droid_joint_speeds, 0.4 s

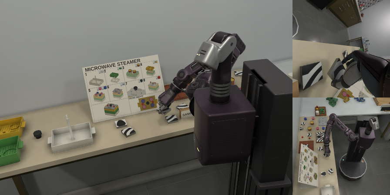R joints 63 139 -103 128 138 -19 -107, 187 -447 74, 28 -34 -90, 74 67 -3, 34, tips 13 8 105, 13 70 106, 5 38 53, -8 35 48, -18 34 44. Torso joints 619. Base. Camera 298 749 853, -2 -86 -50, -99 7 -8

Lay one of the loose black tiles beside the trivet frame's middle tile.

[-0.39, 0.19, -0.07, 0.04, 0.15, 0.75, 0.55, 0.77, 0.000, 0.000, 0.000, 0.000, 0.000, 0.000, 0.000, 0.000, 0.000, 0.000, 0.000, 0.000, 0.000, 0.000, 0.000, 0.000, 0.000, 0.000, 0.000]
